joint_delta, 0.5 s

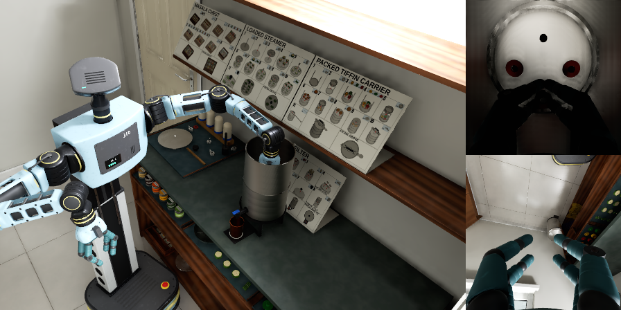R joints 86 90 -68 136 -89 91 137, 384 -309 357, 29 0 -96, 0 100 0, 30, tips 18 -23 131, 19 23 131, -19 23 131, -19 -24 131. L joints 108 49 -114 69 -77 86 45, 560 374 295, -2 4 -100, 88 47 0, 0, tips 18 8 130, 19 -5 130, -19 -14 130, -19 14 130. Torso joints 841. Base. Camera 1083 -660 1317, -44 65 -62, 81 59 5

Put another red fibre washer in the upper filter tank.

R500500500500500500500499t500499500i500500500m500501500r500500500 L497502494503501489499500t500498499i500503498m500503499r500497499 B500500500
